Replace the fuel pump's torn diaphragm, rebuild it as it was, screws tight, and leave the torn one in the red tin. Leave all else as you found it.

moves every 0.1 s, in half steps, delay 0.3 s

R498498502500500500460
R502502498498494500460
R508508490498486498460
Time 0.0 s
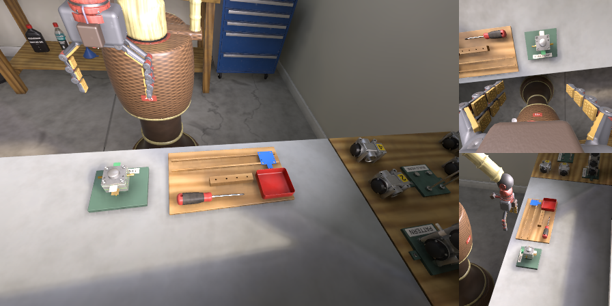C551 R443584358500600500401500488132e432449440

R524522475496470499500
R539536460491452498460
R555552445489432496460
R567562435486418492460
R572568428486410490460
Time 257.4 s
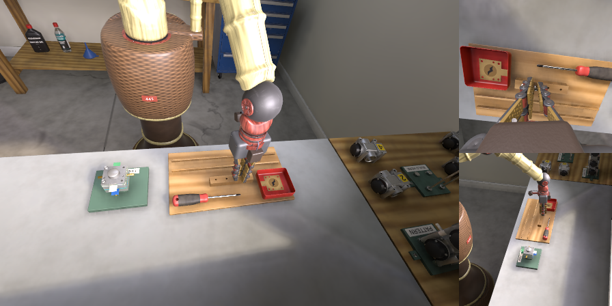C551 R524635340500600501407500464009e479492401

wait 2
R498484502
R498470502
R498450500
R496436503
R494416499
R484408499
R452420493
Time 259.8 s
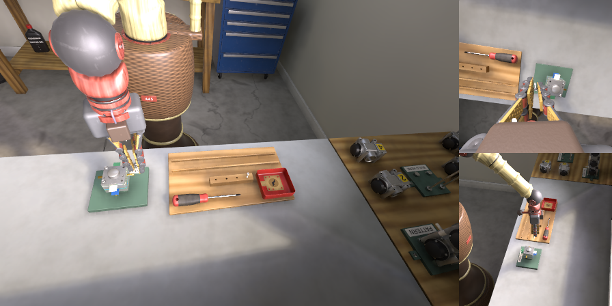C551 R454609325501600500407501462009e439472404

R498514502
hold
hold
hold
hold
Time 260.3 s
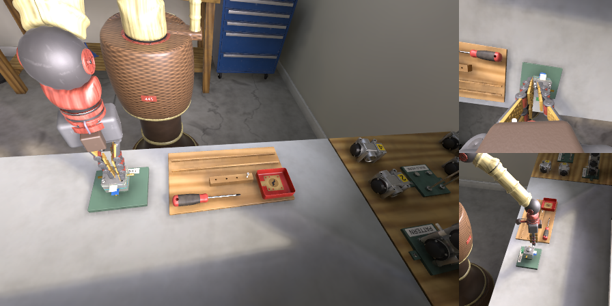C551 R445615323500600500408500462009e435475401

R500502500500500502500
R502506498501500506500
hold
R500502500
R498502502
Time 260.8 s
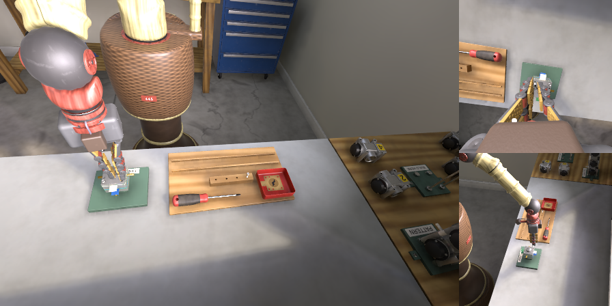C551 R445615323500600500408500462009e436475401

R498504502
R498504502
R498506502
R498504502
R498504502
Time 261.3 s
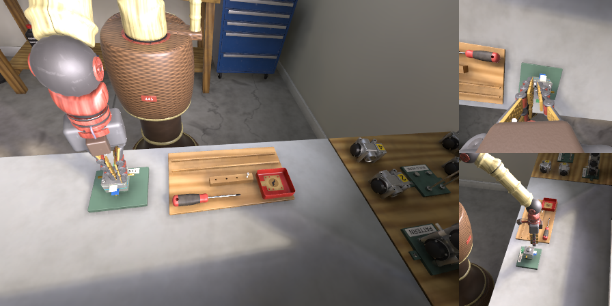C551 R445617323497600500408498462009e437476399

hold
R498502502
R498502500
hold
hold
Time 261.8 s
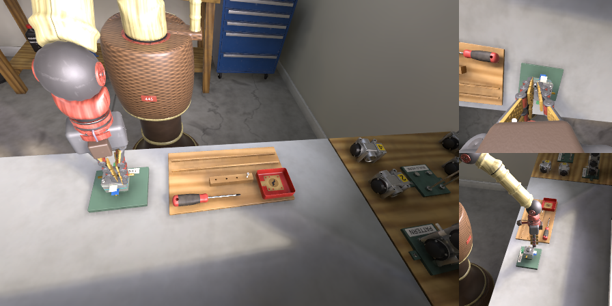C551 R445619323497600500408498462009e437477399

R498498502
hold
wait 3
R498502502
R498508502
R498512502
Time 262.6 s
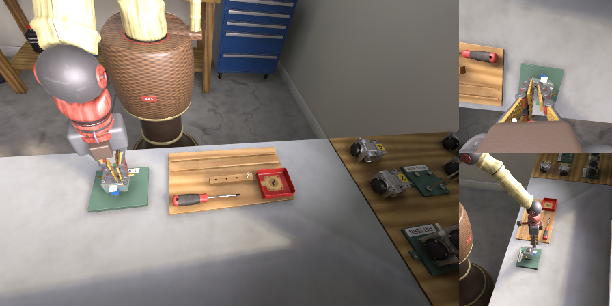C551 R445620323497600500408498462009e437478398

R498510500
R496508501
R496504503
R498502502
R498502502
